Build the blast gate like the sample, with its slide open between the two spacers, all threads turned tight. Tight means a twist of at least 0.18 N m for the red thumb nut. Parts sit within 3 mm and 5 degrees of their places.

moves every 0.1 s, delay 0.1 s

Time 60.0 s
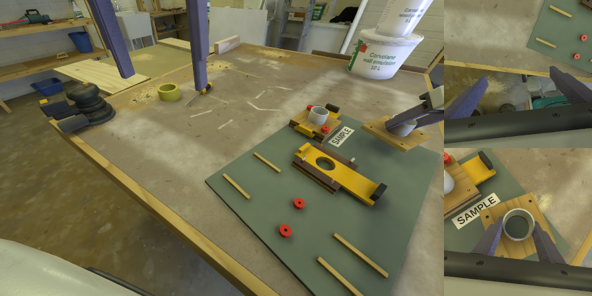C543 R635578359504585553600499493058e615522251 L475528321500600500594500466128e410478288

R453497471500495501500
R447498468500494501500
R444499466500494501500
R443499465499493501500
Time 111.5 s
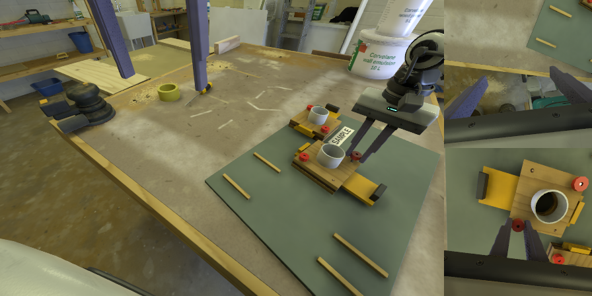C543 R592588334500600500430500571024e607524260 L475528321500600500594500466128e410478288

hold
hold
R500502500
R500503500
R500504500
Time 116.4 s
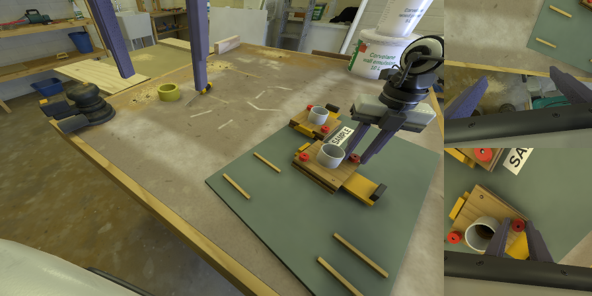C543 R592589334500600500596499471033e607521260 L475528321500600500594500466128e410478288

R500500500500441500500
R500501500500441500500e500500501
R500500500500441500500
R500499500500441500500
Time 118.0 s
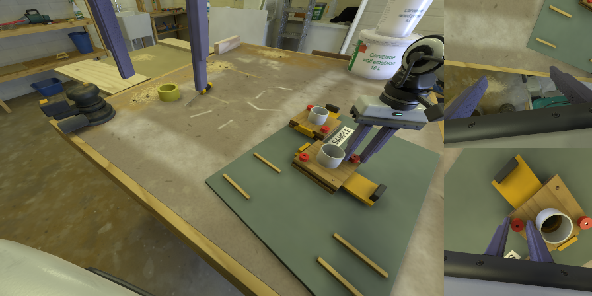C543 R592589334499600500402499522033e608526260 L475528321500600500594500466128e410478288

R501500500500500499467
Re499495500
R500500500500500500500
hold
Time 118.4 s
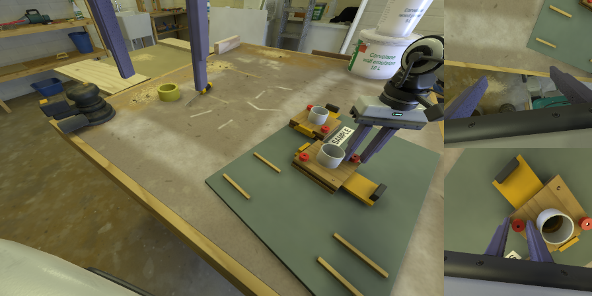C543 R592589333500600500402500522033e607525260 L475528322500600500594500466128e410478288

hold
hold
R500500500500509500500
R500500500500525500500
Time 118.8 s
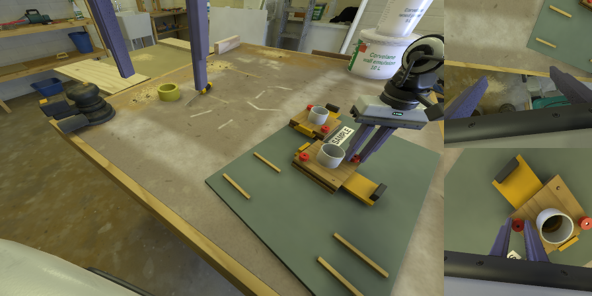C543 R592589334500600500403500524025e607524260 L475528321500600500594500466128e410478288

R500500500500540500500
R500500500500551500500
R500500500500557500500
R500500500500559500500
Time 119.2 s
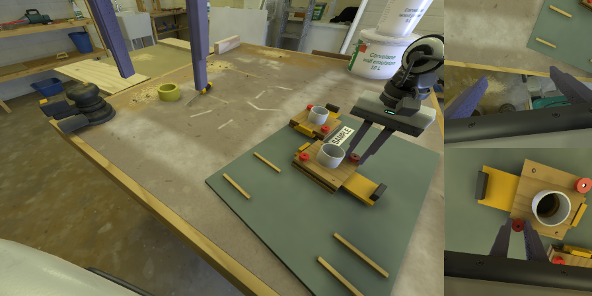C543 R592589334500600500437500577025e607524260 L475528321500600500594500466128e410478288

R500500500500560500500
R500500500500559500500
R500500500500559500500
R500500500500559500500e499494500
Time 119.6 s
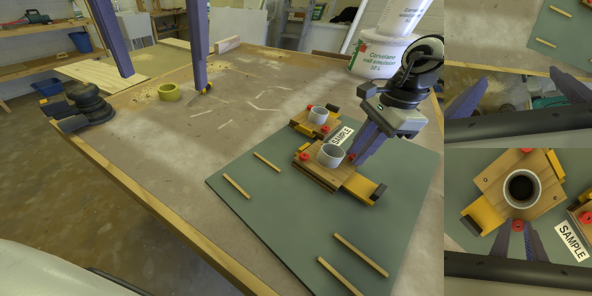C543 R592589334500600500510500600025e607524260 L475528321500600500594500466128e410478288

R500500500500559500500
R500500500500559500500
R500500500500559500500
R500500500500559500500
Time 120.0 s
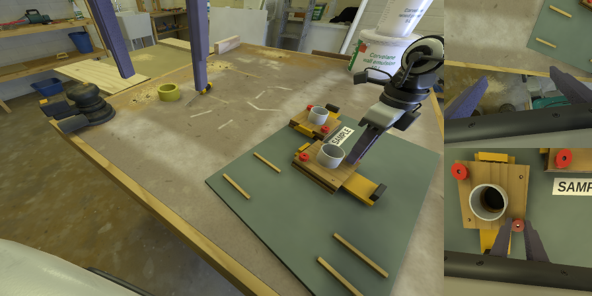C543 R592589334500600500589500545025e607522260 L475528322500600500594500466128e410478288

R500500500500560500500
R500500500500560500500
R500500500500559500500
R500500500500559500500e498494501
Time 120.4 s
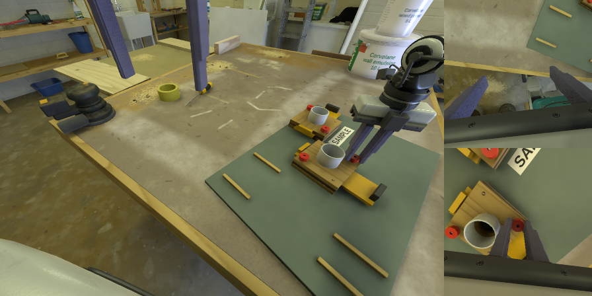C543 R592589334500600500591500458025e607521260 L475528321500600500594500466128e410478288

R500500500500559500500
R500500500500559500500
R500500500500559500500
R500500500500559500500
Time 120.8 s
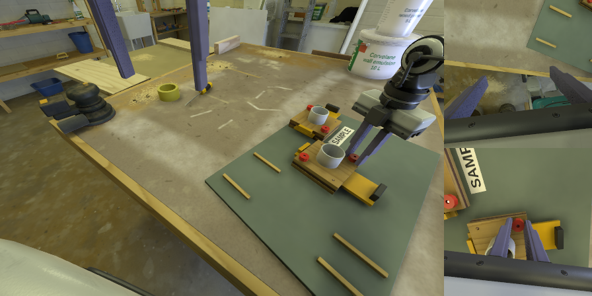C543 R592589334500600500535500406025e606519260 L475528321500600500594500466128e410478288

R500500500500559500500
R500500500500559500500
R500500500500546500500
R500500500500522500500
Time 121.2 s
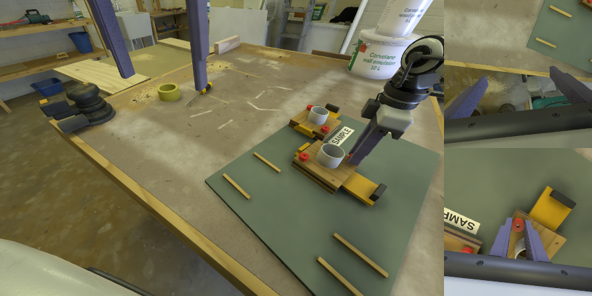C543 R592589334500600500442500418025e606518260 L475528322500600500594500466128e410478288

R500500500500506500500
hold
hold
R500500500500500500510
R500500500500500500508
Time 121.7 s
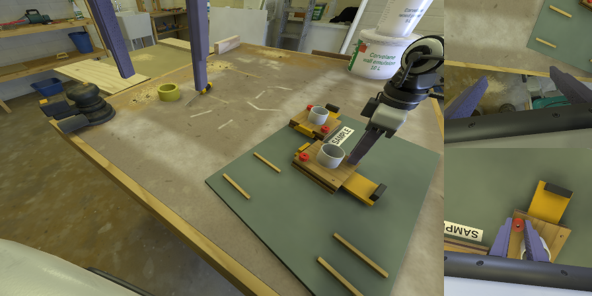C543 R592589334500600500433500425025e606518260 L475528321500600500594500466128e410478288

hold
hold
R500500500500491500500
R500500500500475500500
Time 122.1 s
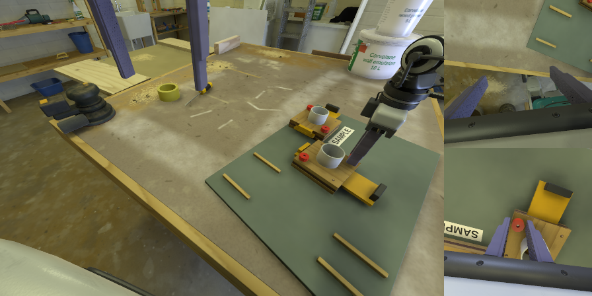C543 R592589334500600500433500426033e606518260 L475528321500600500594500466128e410478288

R500501500500459500500e500500500
R500501500500448500500
R500500500500443500500
R501500499500441500500
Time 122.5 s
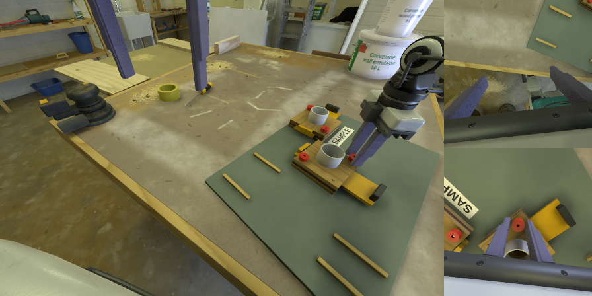C543 R592589334500600500494500400033e606518260 L475528321500600500594500466128e410478288

R501500500500441500500
R500500500500441500500
R499500500500441500500
R500500500500441500500
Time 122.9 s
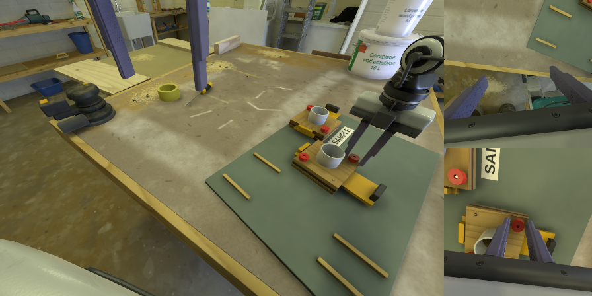C543 R592589333500600500574500433033e606520260 L475528321500600500594500466128e410478288

R500500500500441500500
R500500500500441500500
R500500500500441500500e501500498
R500500500500441500500
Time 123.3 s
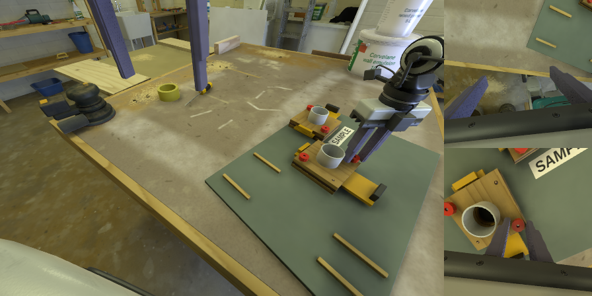C543 R592589333500600500599500515033e607522260 L475528321500600500594500466128e410478288

R500500500500441500500
R500501500500441500500
R500500500500441500500
R500500500500441500500
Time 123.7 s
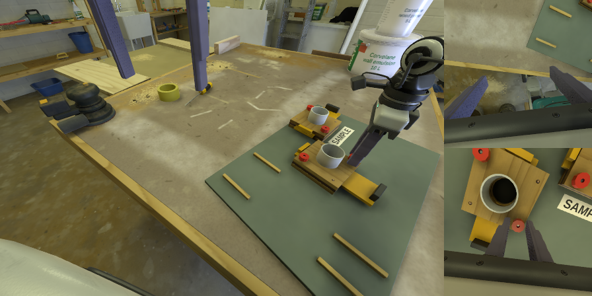C543 R592590333500600500550500587033e607523260 L475528321500600500594500466128e410478288

R500500500500441500500
R500500500500441500500
R500500500500441500500
R500500500500441500500
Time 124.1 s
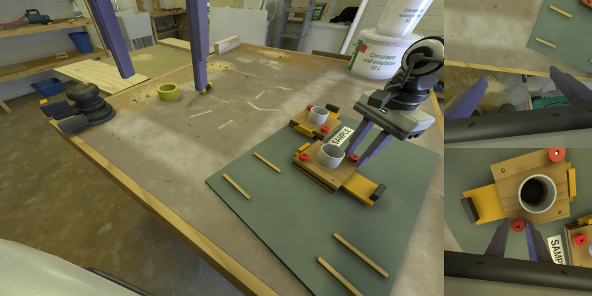C543 R592589333500600501464499593033e608525260 L475528321500600500594500466128e410478288

R501500500500441500500e499499502
R500500500500441500500
R500499500500454499500
R500500500500478499500
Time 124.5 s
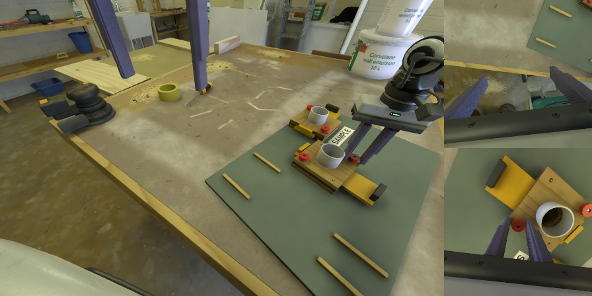C543 R592589333499600500405499533033e608525260 L475528321500600500594500466128e410478288

R500500500500494500500
hold
R500500500
R500500500500501500467
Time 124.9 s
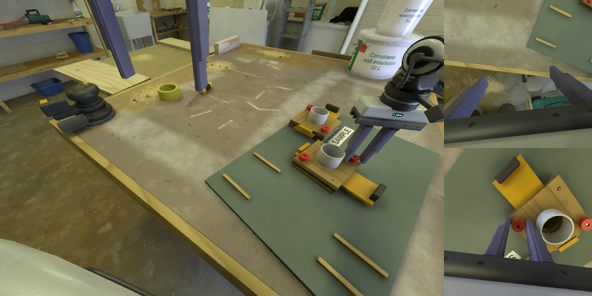C543 R592589333500600500402500521033e608525260 L475528321500600500594500466128e410478288

hold
hold
hold
R500500500
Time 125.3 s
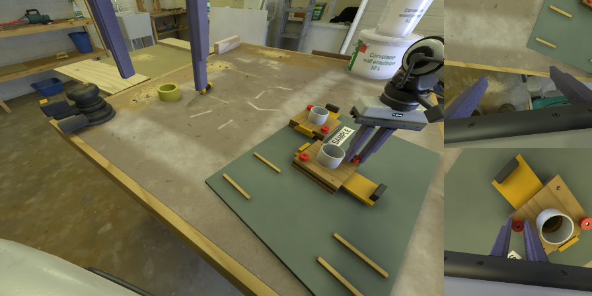C543 R592589333500600500403500522023e608525260 L475528321500600500594500466128e410478288

hold
R500500500500509500500
R500500500500525500500
R500500500500540500500
R500500500500551500500
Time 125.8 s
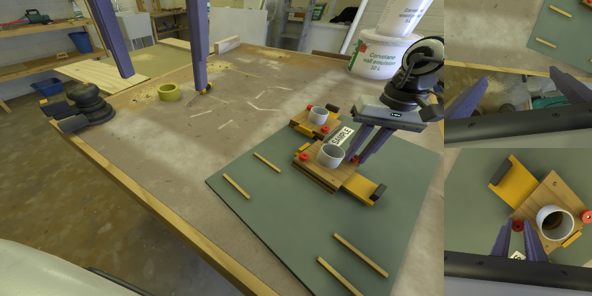C543 R592589333500600500408500539023e608525260 L475528321500600500594500466128e410478288

R500500500500557500500
R500500500500559500500
R500500500500559500500e499495500
R500500500500559500500
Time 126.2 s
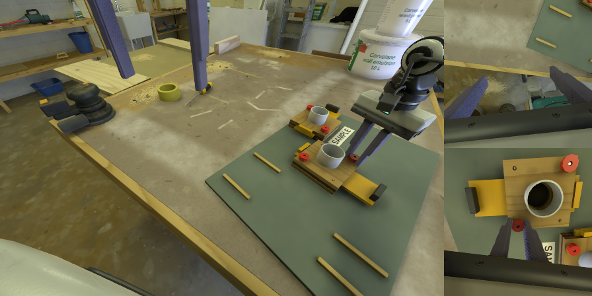C543 R592589334500600500466500594023e608525260 L475528321500600500594500466128e410478288

R500500500500559500500
R500500500500559500500
R500500500500559500500
R500500500500560500500
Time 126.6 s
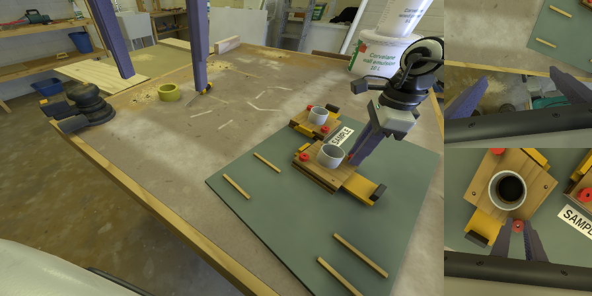C543 R592590334501600500552500586023e607523260 L475528322500600500594500466128e410479288

R500500500500560500500e499495499
R500500500500559500500
R500500500500559500500
R500500500500559500500
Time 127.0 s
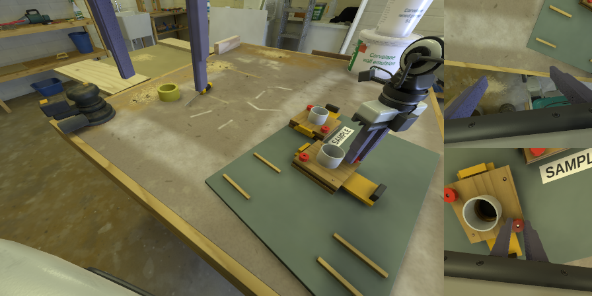C543 R592590334500600500597500524023e607522260 L475528322500600500594500466128e410479288

R500500500500559500500
R500500500500559500500
R500500500500559500500
R500500500500559500500e499493498
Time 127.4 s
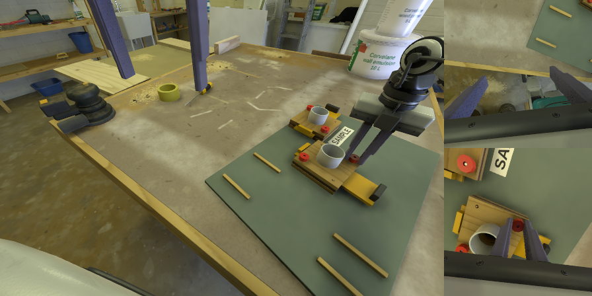C543 R592590334500600499572500431023e606521260 L475528322500600500594500466128e410479288

R500500500500559500500
R500500500500559500500
R500500500500560500500
R500500500500560500500
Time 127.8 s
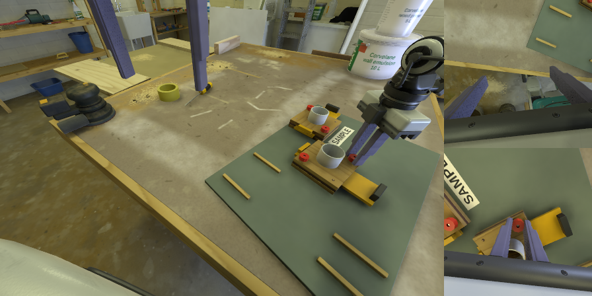C543 R592590334500600500503500400023e606519260 L475528321500600500594500466128e410478288

R500500500500546500500
R500500500500522500500
hold
hold
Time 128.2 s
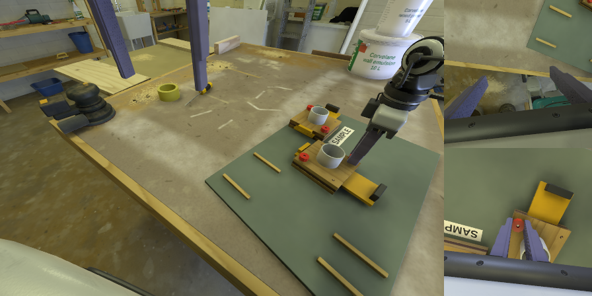C543 R592590333500600500434500424023e606518260 L475528321500600500594500466128e410478288

R500500500500500500510
hold
hold
hold
hold
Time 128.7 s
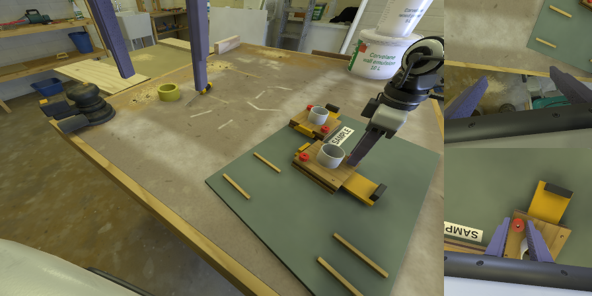C543 R592590333500600500433500426033e606518260 L475528321500600500594500466128e410478288

hold
R500500500500497500500
R500500500500483500500
R500500500500467500500
R500500500500453500500
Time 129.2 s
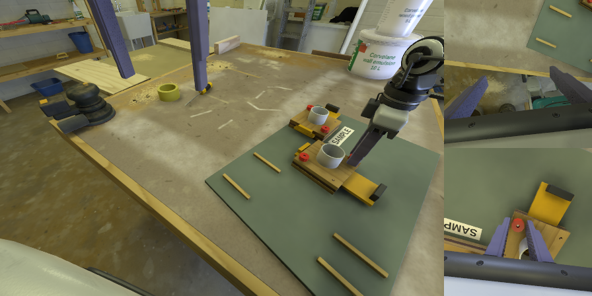C543 R592590333500600500437500422033e606518260 L475528321500600500594500466128e410478288

R500501500500445500500
R500501500500442500500
R500500500500441500500
R500499500501441500500
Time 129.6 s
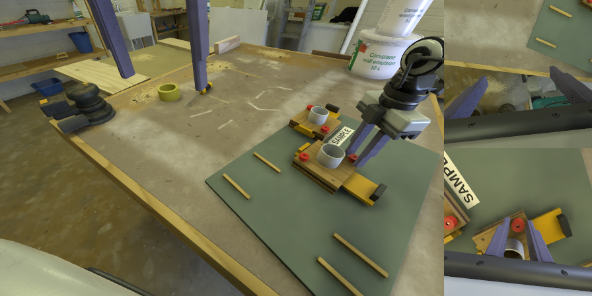C543 R592590333500600499516500401033e606520260 L475528321500600500594500466128e410478288

R500500500500441500500e500500499
R500500500500441500500
R500500500500441500500
R500501500500441500500
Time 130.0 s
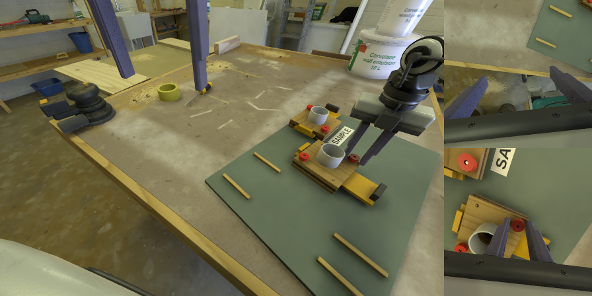C543 R592590334500600500581500441033e606521260 L475528322500600500594500466128e410478288

R500500500501441500500
R500500500501441500500
R500500500500441500500
R500500500499441500500
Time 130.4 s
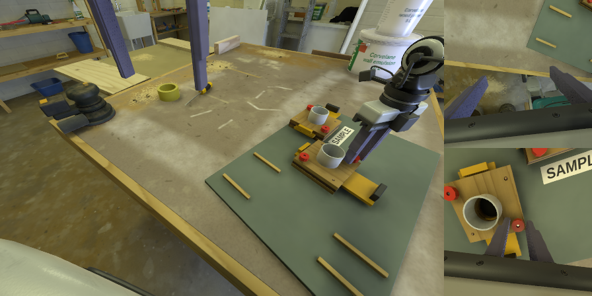C543 R592590333500600500593500537033e607522260 L475528322500600500594500466128e410478288

R500500500500441500500
R500500500500441500500e500500500
R500500500500441500500
R500500501500440500500
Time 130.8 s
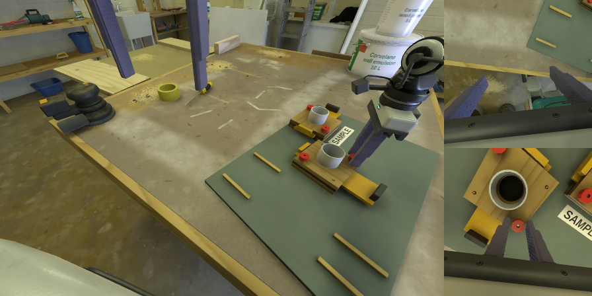C543 R592590333500600500530500595033e607524260 L475528321500600500594500466128e410478288

R500500500500440500500
R500500500500441500500
R500500500500441500500
R500500500500441500500
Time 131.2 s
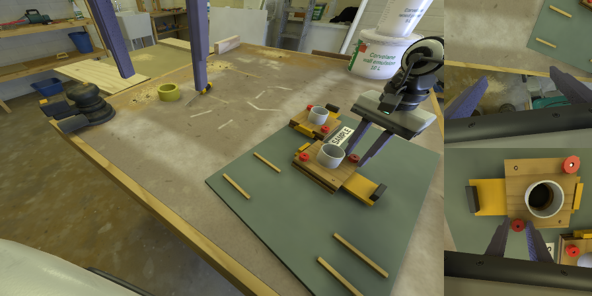C543 R592590334500600500444500583033e608525260 L475528321500600500594500466128e410478288

R500500499500445500500
R500500500500466500500
R500500500500488500500
hold
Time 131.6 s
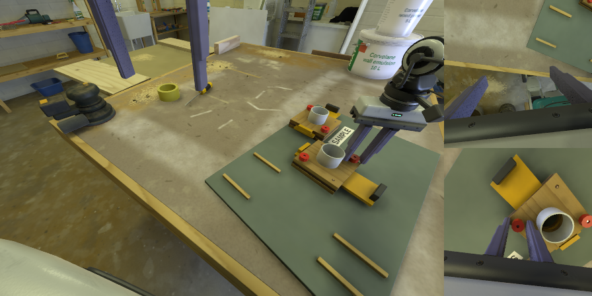C543 R592590333500600500403499526033e608526260 L475528321500600500594500466128e410478288

hold
R500500500500501500467
hold
hold
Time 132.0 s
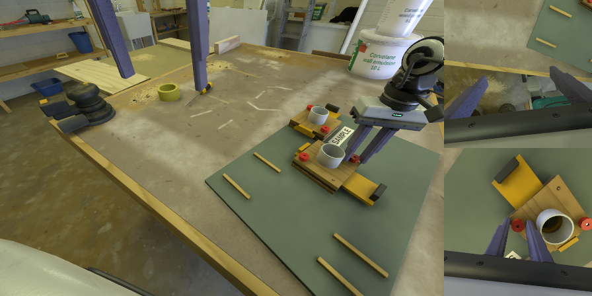C543 R592590333500600500402499522033e608526260 L475528321500600500594500466128e410478288

hold
hold
hold
R500500500500502500500
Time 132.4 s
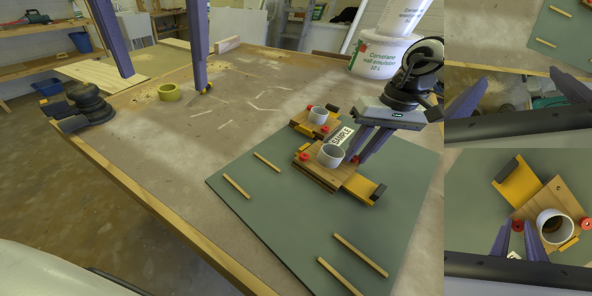C543 R592590333500600500403500522025e608526260 L475528321500600500594500466128e410478288

R500500500500516500500
R500500500500533500500e499494501
R500500500500547500500
R500500500500555500500
